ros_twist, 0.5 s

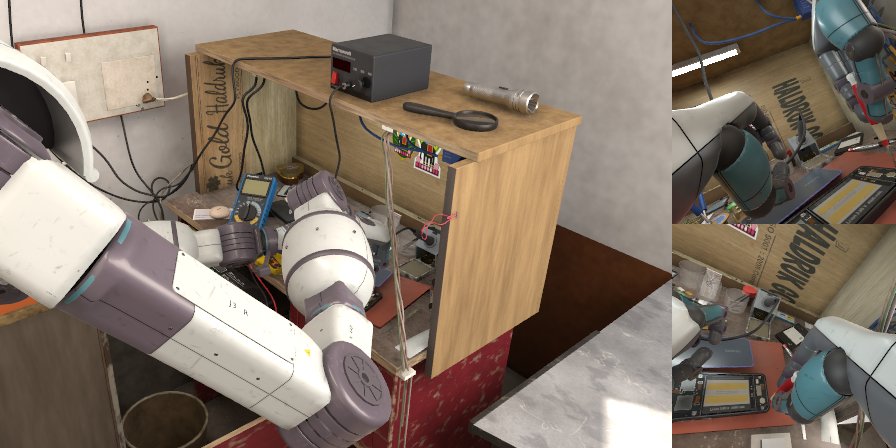R 735 -21 856, 8 6 -99, 97 -23 6, 0, tips 22 43 153, 24 70 155, 9 56 79. L 791 97 828, 69 -31 -65, -65 11 -75, 0, tips 24 -45 133, 27 -72 136, 9 -54 92. Base. Camera -74 -853 1592, 58 66 -47, 76 -65 3

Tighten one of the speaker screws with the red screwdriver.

right_twist: {linear: {x: -0.002, y: 0.004, z: 0.002}, angular: {x: 0.00, y: 0.00, z: -1.33}}
right_gripper: {position: 0.000}
right_thumb: {thumb_x: 0.000, thumb_y: 0.000, thumb_z: 0.000}
right_index: {index_x: 0.000, index_y: 0.000, index_z: 0.000}
right_middle: {middle_x: 0.000, middle_y: 0.000, middle_z: 0.000}
left_twist: {linear: {x: 0.000, y: 0.000, z: 0.000}, angular: {x: 0.00, y: 0.00, z: 0.00}}
left_gripper: {position: 0.000}
left_thumb: {thumb_x: 0.000, thumb_y: 0.000, thumb_z: 0.000}
left_index: {index_x: 0.000, index_y: 0.000, index_z: 0.000}
left_middle: {middle_x: 0.000, middle_y: 0.000, middle_z: 0.000}
cmd_vel: {linear: {x: 0.000, y: 0.000}, angular: {z: 0.000}}
